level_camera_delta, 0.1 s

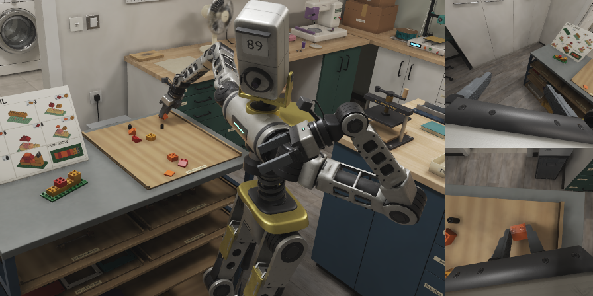R -205 937 2046, -39 88 25, 52 -1 85, 30. L 131 531 955, -85 52 0, 8 13 99, 110. Base. Camera 985, 3 47 88, 100 -7 0

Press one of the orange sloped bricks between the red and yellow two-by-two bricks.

R485477470500489501490 L500500500
